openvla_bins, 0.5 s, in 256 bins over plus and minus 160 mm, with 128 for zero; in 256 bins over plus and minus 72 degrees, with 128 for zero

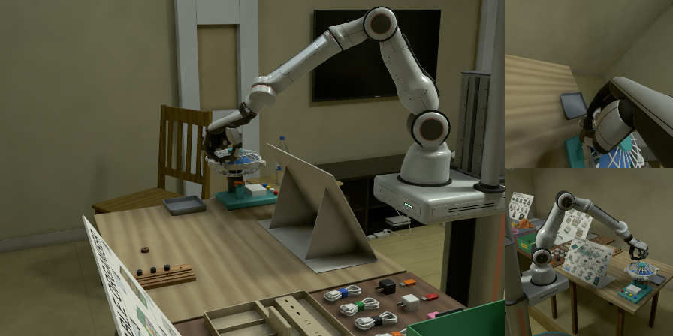R -109 -19 1819, -6 96 28, -92 -16 35, 1, tips 25 50 154, 26 80 157, 9 64 89, -14 61 80, -31 60 73. Base. Camera 631, -1 -97 -26

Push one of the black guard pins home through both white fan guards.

129 131 128 128 128 128 0 128 128 128 128 128 128 128 128 128 128 128 128 128 128 128 128 128 128
